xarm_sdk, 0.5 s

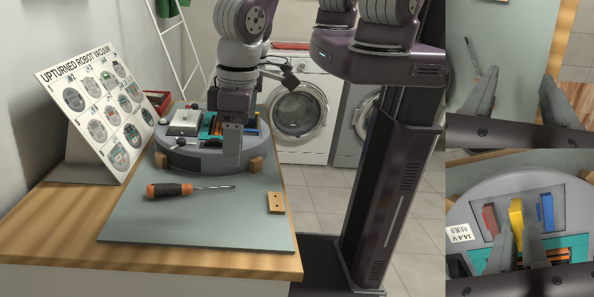R 334 103 125, 0 0 -100, 1 100 0, 13. L 381 432 172, 1 0 -100, 10 99 0, 52. Base. Camera 389 937 436, 2 -89 -46, -100 -4 3
right.set_servo_cartesian([334.4, 103.3, 124.5, -179.9, 0.1, 179.2])
right.set_gripper_position(116)
left.set_servo_cartesian([381.1, 431.8, 171.8, -179.9, 0.4, 174.2])
left.set_gripper_position(468)
base.move(0.0, 0.0, 0.0)

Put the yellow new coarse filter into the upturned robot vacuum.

right.set_servo_cartesian([334.0, 103.8, 118.7, -179.9, 0.1, 179.2])
right.set_gripper_position(0)
left.set_servo_cartesian([381.1, 432.1, 171.7, -180.0, 0.4, 174.2])
base.move(0.0, -0.1, 0.0)
